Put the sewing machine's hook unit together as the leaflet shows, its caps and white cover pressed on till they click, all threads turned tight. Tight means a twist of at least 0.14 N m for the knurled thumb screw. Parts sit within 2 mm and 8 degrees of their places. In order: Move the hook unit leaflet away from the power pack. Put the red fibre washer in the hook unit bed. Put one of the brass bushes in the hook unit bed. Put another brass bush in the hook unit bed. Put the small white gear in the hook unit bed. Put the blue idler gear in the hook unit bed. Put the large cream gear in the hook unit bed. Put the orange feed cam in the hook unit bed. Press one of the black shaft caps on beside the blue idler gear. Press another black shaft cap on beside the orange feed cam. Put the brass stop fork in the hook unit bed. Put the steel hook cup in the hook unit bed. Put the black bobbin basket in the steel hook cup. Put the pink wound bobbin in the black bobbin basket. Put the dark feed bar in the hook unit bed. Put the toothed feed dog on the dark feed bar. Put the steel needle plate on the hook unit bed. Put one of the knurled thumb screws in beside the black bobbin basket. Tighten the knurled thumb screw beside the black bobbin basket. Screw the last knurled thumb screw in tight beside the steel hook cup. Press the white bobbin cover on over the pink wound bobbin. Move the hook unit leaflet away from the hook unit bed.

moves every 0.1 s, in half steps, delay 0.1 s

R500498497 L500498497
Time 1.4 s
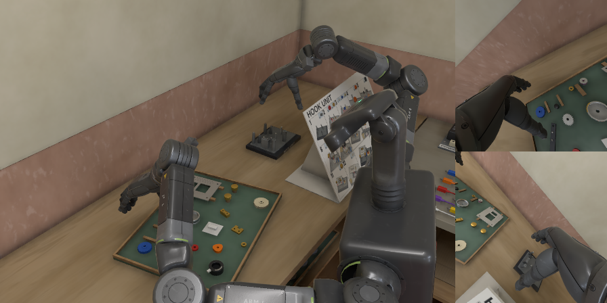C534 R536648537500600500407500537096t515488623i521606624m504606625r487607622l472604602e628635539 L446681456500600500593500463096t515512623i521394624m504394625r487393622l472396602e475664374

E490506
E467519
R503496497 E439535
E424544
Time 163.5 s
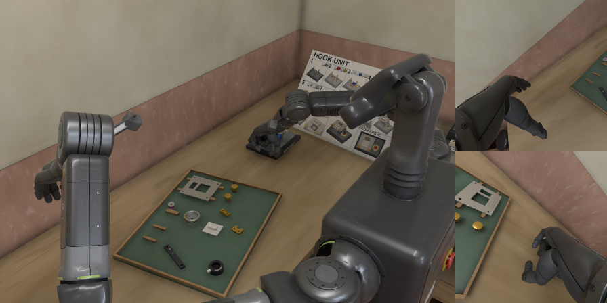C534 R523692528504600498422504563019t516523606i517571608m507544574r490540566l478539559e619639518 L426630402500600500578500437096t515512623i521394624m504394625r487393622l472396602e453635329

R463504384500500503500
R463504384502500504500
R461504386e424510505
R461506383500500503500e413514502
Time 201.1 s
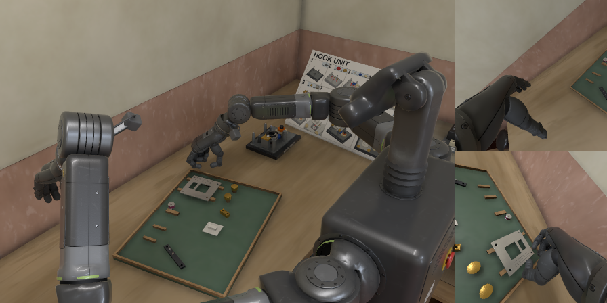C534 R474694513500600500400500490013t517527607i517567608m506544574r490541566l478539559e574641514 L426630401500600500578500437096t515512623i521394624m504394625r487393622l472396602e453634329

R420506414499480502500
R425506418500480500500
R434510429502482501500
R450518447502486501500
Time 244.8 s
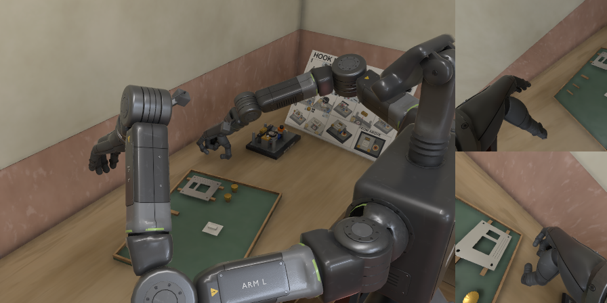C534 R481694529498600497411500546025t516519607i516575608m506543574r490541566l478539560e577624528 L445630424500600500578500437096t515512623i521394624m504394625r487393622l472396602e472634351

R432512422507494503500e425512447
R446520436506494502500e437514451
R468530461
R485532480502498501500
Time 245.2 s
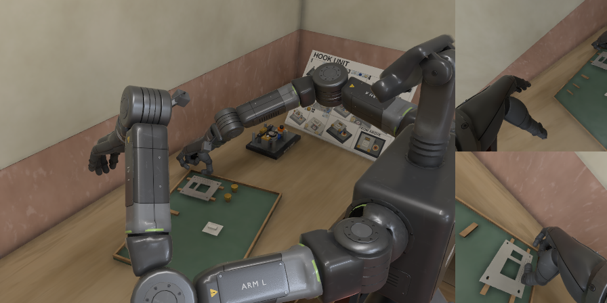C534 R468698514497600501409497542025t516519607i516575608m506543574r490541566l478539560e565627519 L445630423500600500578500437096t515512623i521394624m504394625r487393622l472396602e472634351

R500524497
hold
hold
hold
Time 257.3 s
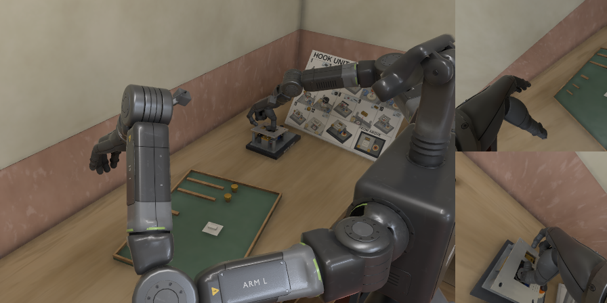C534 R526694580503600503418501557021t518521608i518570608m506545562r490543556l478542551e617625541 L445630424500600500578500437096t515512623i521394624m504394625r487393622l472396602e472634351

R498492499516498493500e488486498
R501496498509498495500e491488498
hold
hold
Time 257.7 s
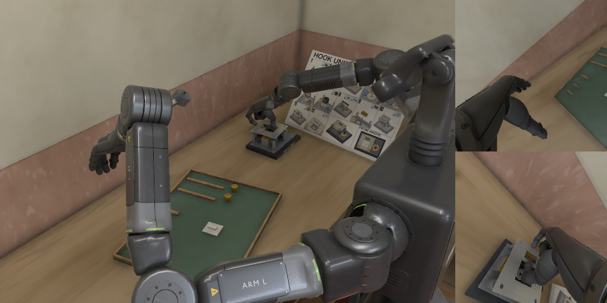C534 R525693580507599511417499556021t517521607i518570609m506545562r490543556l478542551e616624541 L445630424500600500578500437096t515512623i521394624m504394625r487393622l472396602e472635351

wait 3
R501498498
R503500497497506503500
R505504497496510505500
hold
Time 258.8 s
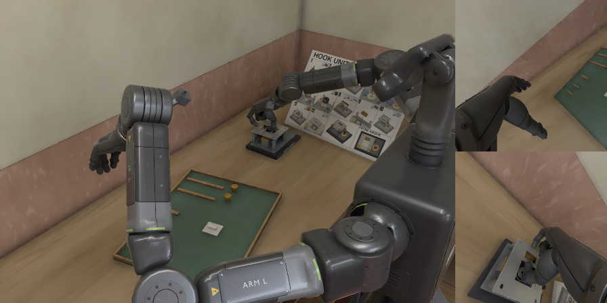C534 R526695580505599509420499560021t517521607i518570609m506545562r490543556l478542551e616624541 L445630424500600500578500437096t515512623i521394624m504394625r487393622l472396602e472634351

R501504498
R501504498
R501502498
R501500498
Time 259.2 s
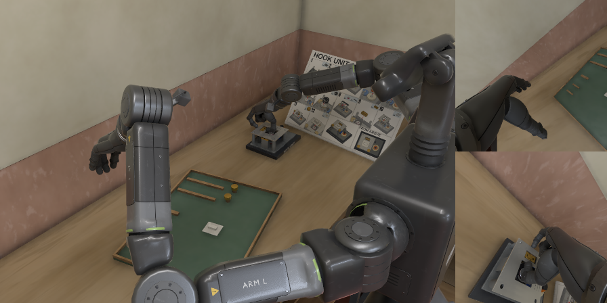C534 R526696580505599509420499560021t517521607i518570609m506545562r490543556l478542551e616625541 L445630424500600500578500437096t515512623i521394624m504394625r487393622l472396602e472634351

hold
hold
R501500498500502500500
R502500501
R502502501500502500500
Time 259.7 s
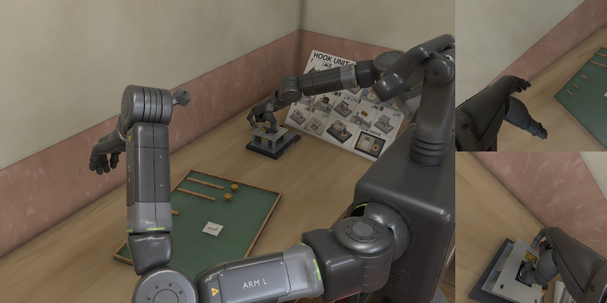C534 R526696580505599509420499561021t517522607i518570609m506545562r490543556l478542551e616625541 L445630424500600500578500437096t515512623i521394624m504394625r487393622l472396602e472634351

R502502501498502499500
hold
hold
hold
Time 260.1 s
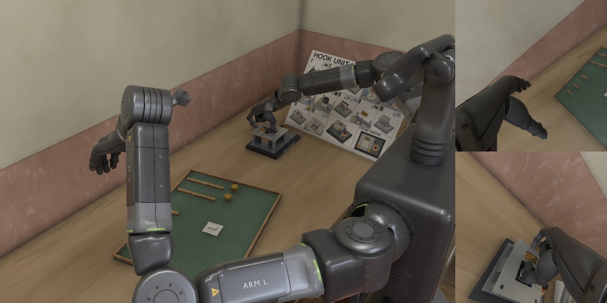C534 R526696580505600508421499561021t517521608i518570609m506545562r490543556l478542551e615625541 L445630424500600500578500437096t515512623i521394624m504394625r487393622l472396602e472634351

R503500503
R502498501t502513495i501488495
Rt500505499i500496499
Rt500499500i500501500
hold
Rt500498500i500503500
R503498500t500497500i500503500
Rt499498500
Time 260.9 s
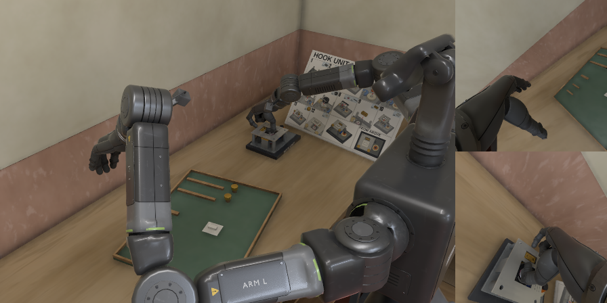C534 R526696580506600508421500561024t517519608i518572609m506545562r490543556l478542551e615625541 L445630424500600500578500437096t515512623i521394624m504394625r487393622l472396602e472634351

Rt499500499i499502499m500499504r500499502l501498502
Rt500502499i499501499m500499506r501497504l501497503
Rm500500506r500498506l501498505
Ri499500500m500500506r500499503
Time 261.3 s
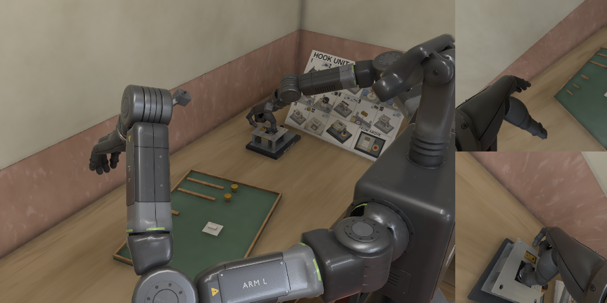C534 R526696580506600508421499561024t516520607i517574608m506544568r490540560l479539554e615625541 L445630424500600500578500437096t515512623i521394624m504394625r487393622l472396602e472634351

Rm500500505r500500502l500500503
Rm500499504r500500502
Rl500500502
Rm500500501r500500502
Rr500500502l501500502
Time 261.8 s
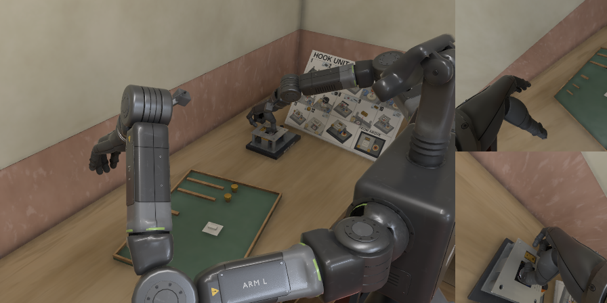C534 R526696580506600508421499561023t516520607i517574608m506543574r490540564l478539558e615625541 L445630424500600500578500437096t515512623i521394624m504394625r487393622l472396602e472634351

R501486498r500500502
R503468497
R495458481t501505500i501495500
R485462449500500503500e498474496
R472478418499502502500i500495500
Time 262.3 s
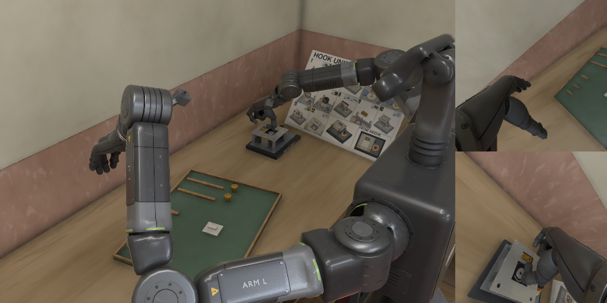C534 R525691578505600508421499561020t517523607i517571608m506543574r490540566l479539560e616622541 L445630424500600500578500437096t515512623i521394624m504394625r487393622l472396602e472634351

R464494399497502503500t500502500i500497500
R460506390
R460510390496500502500t499498500e458496494
R460508390496500502500t500501499i501496499m500500499r500500499l500500499e452494492
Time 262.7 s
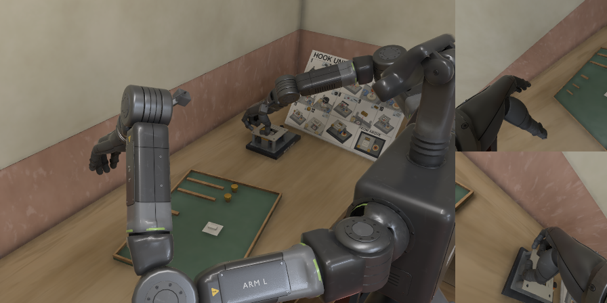C534 R518690559504600507422498562015t517526607i517567608m506543574r490540566l479539560e611620540 L445630424500600500578500437096t515512623i521394624m504394625r487393622l472396602e472634351

R460508390496500502500t500501500i500499500m500500501r500500501l500501500e445492489
R460508388496500502500t500502499i500498499m500500501r500499500e439496486
R460508390t500501500i499502500r500500501l500500501e436498484
R462508392497502503500e435498481
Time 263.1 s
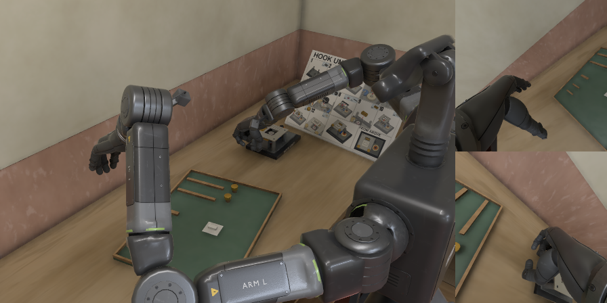C534 R511692540503600505422499562013t517526606i518566607m506543574r490540566l479539559e603619538 L445630424500600500578500437096t515512623i521394624m504394625r487393622l472396602e472635351

R460510390497502503500e428504478
R463512390496500502500e427506472
R460508390496500502500e426506468
R464510396496500502500e427504463
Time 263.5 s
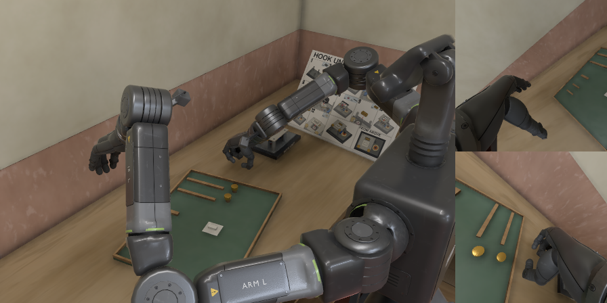C534 R502694516501600503422499563013t517527606i517567607m506543574r490540566l479539560e586619532 L445630424500600500578500437096t515512623i521394624m504394625r487393622l472396602e472635351

R466512403497500503500
R475516426497500503500
R485526455
R497526482
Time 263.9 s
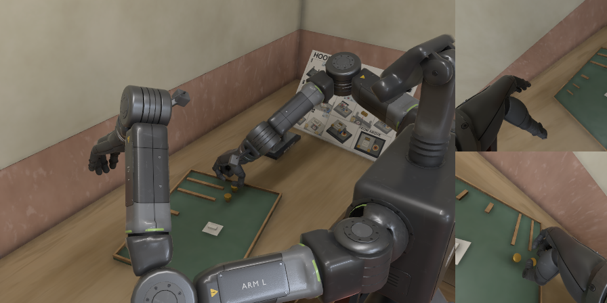C534 R495697498500600501422499563013t517527606i517567607m506543574r490540566l479539560e575622526 L445630423500600500578500437096t515512623i521394624m504394625r487393622l472396602e472634351

hold
hold
hold
hold
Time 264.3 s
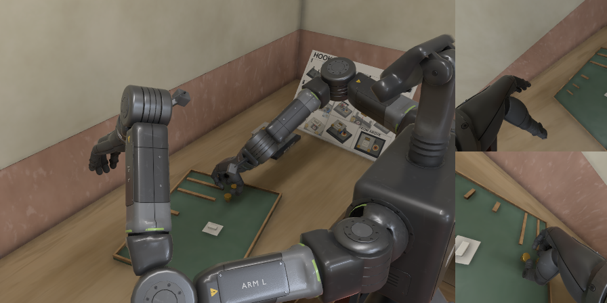C534 R495700497499600501422499563013t517527606i517567607m506543574r490540566l479539560e574623526 L445630424500600500578500437096t515512623i521394624m504394625r487393622l472396602e472634351

hold
R502498501
R502504501
R503514500
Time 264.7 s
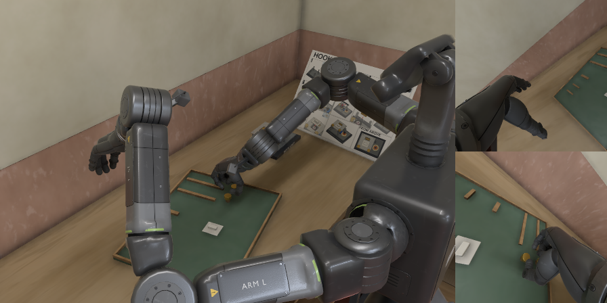C534 R495700497499600501422499563013t517527606i517567607m506543574r490540566l479539560e574624526 L445630424500600500578500437096t515512623i521394624m504394625r487393622l472396602e472634351

R504522501
R504524501
R503522500
R503518500e493508497
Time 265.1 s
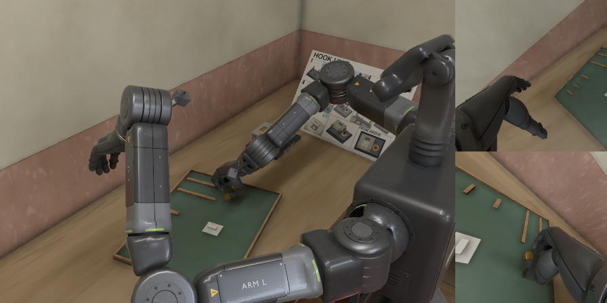C534 R495705497500600500422499563013t517527606i517567607m506543574r490540566l479539560e573627526 L445630424500600500578500437096t515512623i521394624m504394625r487393622l472396602e472634351

R503512500
hold
hold
hold
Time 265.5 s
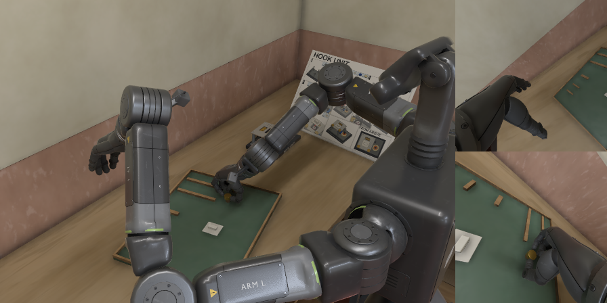C534 R495707497499600501422499563013t517527606i517567607m506543574r490540566l479539560e573627526 L445630424500600500578500437096t515512623i521394624m504394625r487393622l472396602e472635352

Rt501505500i501496500
hold
Ri500496500
Rt500497500i500496500
Rt500499499i500499499m500500499r500500499l500500499
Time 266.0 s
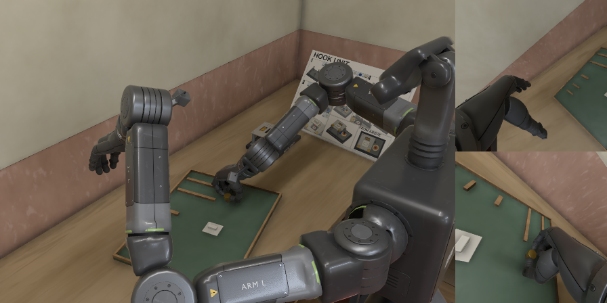C534 R495707497499600501422499563008t518530607i518564608m506543574r490540566l479539560e573627526 L445630424500600500578500437096t515512623i521394624m504394625r487393622l472396602e472635352

Rt500503498i501497498m500500497r500500497l500500498
Rt501507498i501496498l501500497
Rm500500497r500500497
Rt500506498i500495498m500500497r500500497l501501497
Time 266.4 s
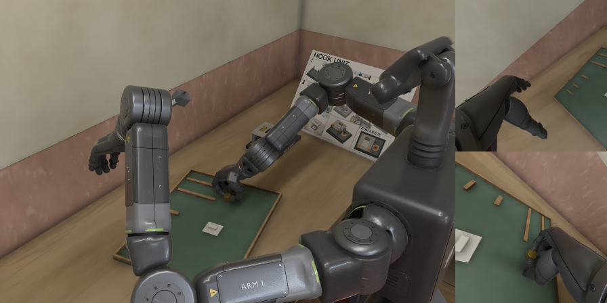C534 R495707497499600500422499563008t518530606i518563607m506544572r490540564l479539558e573627526 L445630424500600500578500437096t515512623i521394624m504394625r487393622l472396602e472635352

Rt500506498m500500497r500500497
Ri501494498m500500497r500500497l500500498
Rm500500497r500500497l500500498
hold
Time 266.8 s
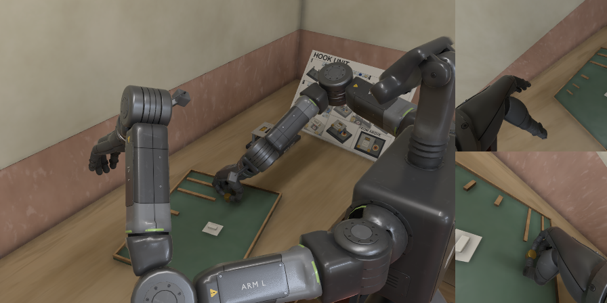C534 R495707497499600501422499563008t518530606i518563607m506544568r490540560l479540555e573627526 L445630424500600500578500437096t515512623i521394624m504394625r487393622l472396602e472635352

Rm500500497r500501497l500501498
hold
R503500503
Rm500501498r499501499l500501499
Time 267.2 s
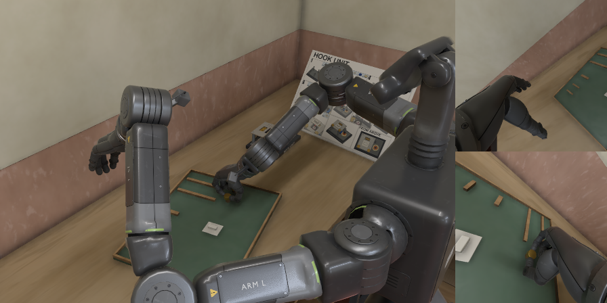C534 R495707497499600501422499563008t518530606i518563607m506544564r490541557l478541552e573627526 L445630424500600500578500437096t515512623i521394624m504394625r487393622l472396602e472635352

hold
hold
R503480503r500502499l500500499
R505460504
R511442514500496500500
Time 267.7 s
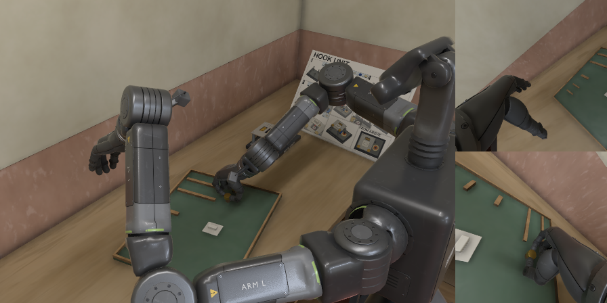C534 R495706497500600501422499563008t518530606i518563608m506545563r490542556l478542551e573627526 L445630424500600500578500437096t515512623i521394624m504394625r487393622l472396602e472635352

R520442529500488500500e540464520
R532454549500466500500e575466538
R542472565498444499500e599480550
R555484581498430499500e617488549
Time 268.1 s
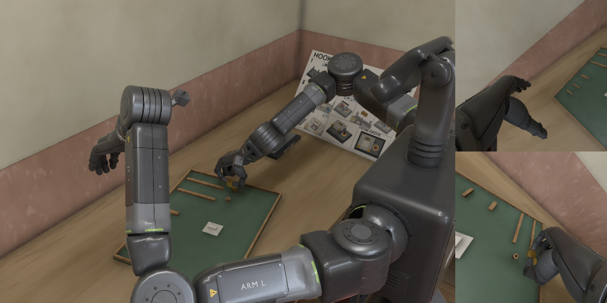C534 R498696502500600501417499556008t518530606i518563608m506545563r490543556l478541551e581620530 L445630424500600500578500437096t515512623i521394624m504394625r487393622l472396602e472635351

R559490586498428499500e610480536
R551486583499434502500
R544488572499444502500
R539488566502450501500
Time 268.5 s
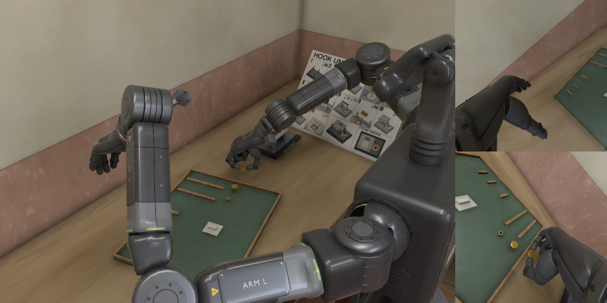C534 R509694520500600500400500508008t518530606i518563608m506545563r490543556l478541551e606617539 L445630424500600500578500437096t515512623i521394624m504394625r487393622l472396602e472635351

R539488566502450501500e560554518 Le500502500
R542490565500448500500e553576517
R547492569498444499500e540574512
R551490577500438500500e519554505
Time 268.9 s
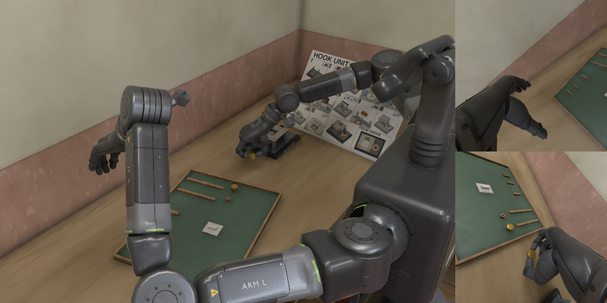C534 R517692533500600500403500475008t518530606i518563608m506545563r490543556l478541551e616629542 L445630424500600500578500437096t515512623i521394624m504394625r487393622l472396602e472635351

R554488585500432500500
R558486591500426500500
R557488588500426500500
R552488579500428500500
